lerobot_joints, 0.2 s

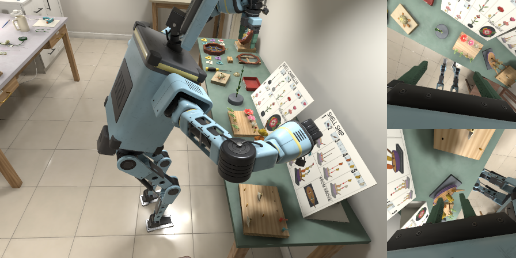R joints -8 100 32 101 123 -82 99, 419 -430 191, -4 42 -91, -100 -9 0, 38. L joints 144 15 -80 69 -69 115 -119, 504 81 442, 0 0 -100, 0 -100 0, 110. Torso joints 416. Base. Camera -170 -936 890, 30 69 -66, 94 -33 8
{"right_j1.pos": -7.8, "right_j2.pos": 100.1, "right_j3.pos": 31.7, "right_j4.pos": 101.3, "right_j5.pos": 122.7, "right_j6.pos": -81.6, "right_j7.pos": 98.9, "right_grip.pos": 34, "left_j1.pos": 144.3, "left_j2.pos": 14.8, "left_j3.pos": -79.9, "left_j4.pos": 68.8, "left_j5.pos": -68.5, "left_j6.pos": 114.8, "left_j7.pos": -118.6, "left_grip.pos": 100, "t1.pos": 415.8, "forward.pos": 0.0, "left.pos": 0.0, "turn_left.pos": 0.0}

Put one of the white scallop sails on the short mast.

{"right_j1.pos": -2.8, "right_j2.pos": 86.8, "right_j3.pos": 31.9, "right_j4.pos": 104.0, "right_j5.pos": 112.1, "right_j6.pos": -87.2, "right_j7.pos": 105.9, "right_grip.pos": 34, "left_j1.pos": 144.2, "left_j2.pos": 14.8, "left_j3.pos": -79.9, "left_j4.pos": 68.7, "left_j5.pos": -68.6, "left_j6.pos": 114.8, "left_j7.pos": -118.7, "left_grip.pos": 100, "t1.pos": 416.1, "forward.pos": 0.0, "left.pos": 0.0, "turn_left.pos": 0.0}
